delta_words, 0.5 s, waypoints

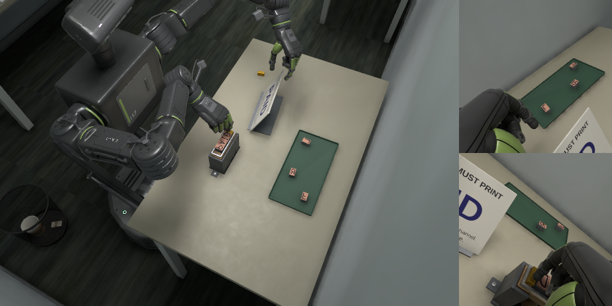R -62 960 691, 4 100 0, 90 -4 -44, 32, tips 15 14 124, 16 78 124, 6 44 74, -10 40 66, -22 39 59. L 141 865 838, -24 94 -23, -70 0 71, 29, tips 15 -16 124, 15 -78 126, 6 -43 74, -10 -40 66, -22 -39 60. Base. Camera 1079, -2 85 52, 100 3 0

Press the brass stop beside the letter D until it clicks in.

R left 1 down 2 away 3 tipleft 3 open 2t500500500i498504502m500499500r500500500l500500500 L right 2 down 1 near 1 tipaway 0 close 1t500500500i500500500m500500499r500500500l500500500 B500500500
